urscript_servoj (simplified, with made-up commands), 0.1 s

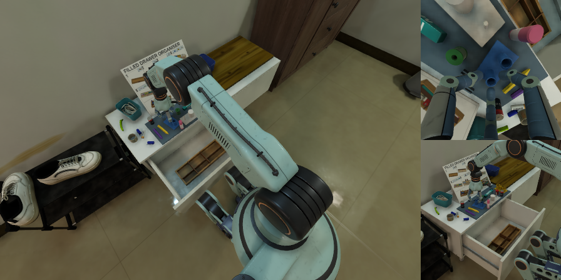R joints 3 58 58 4 53 -111, 631 -26 301, -5 4 -100, -26 96 6, 34, tips 0 -25 147, 22 13 147, -22 13 147. Torso joints 8. Base. Camera 71 167 1051, 34 -32 -89, -68 -73 0
servoj([0.0564, 1.0165, 1.0111, 0.0689, 0.9223, -1.9374])
rq_move(194)
set_thumb([0.000, -0.025, 0.147])
set_index([0.022, 0.013, 0.147])
set_middle([-0.022, 0.013, 0.147])
set_torso([0.008])
set_base([0.000, 0.000, 0.0000])

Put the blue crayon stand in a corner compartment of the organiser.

servoj([0.0564, 1.0165, 1.0124, 0.0691, 0.9202, -1.9371])
rq_move(199)
set_thumb([0.000, -0.022, 0.147])
set_index([0.019, 0.011, 0.147])
set_middle([-0.020, 0.011, 0.147])
